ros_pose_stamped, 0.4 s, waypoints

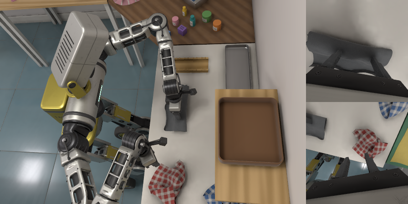R 335 -221 162, 17 -1 -99, 48 -87 9, 45. L 408 61 32, 7 0 -100, -1 -100 0, 88. Base. Camera 549 -502 1222, -20 44 -88, 98 10 -17
right_pose: {position: {x: 0.3355, y: -0.2207, z: 0.1619}, orientation: {x: 0.964, y: 0.253, z: 0.082, w: 0.025}}
right_gripper: {position: 0.0455}
left_pose: {position: {x: 0.4083, y: 0.0609, z: 0.0320}, orientation: {x: 0.999, y: -0.003, z: 0.034, w: 0.000}}
left_gripper: {position: 0.0882}
base: {forward: 0.0000, left: 0.0000, turn_left: 0.000}

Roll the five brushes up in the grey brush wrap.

right_pose: {position: {x: 0.3356, y: -0.2206, z: 0.1620}, orientation: {x: 0.963, y: 0.254, z: 0.081, w: 0.025}}
left_pose: {position: {x: 0.4082, y: 0.0609, z: 0.0249}, orientation: {x: 0.999, y: -0.003, z: 0.033, w: 0.000}}
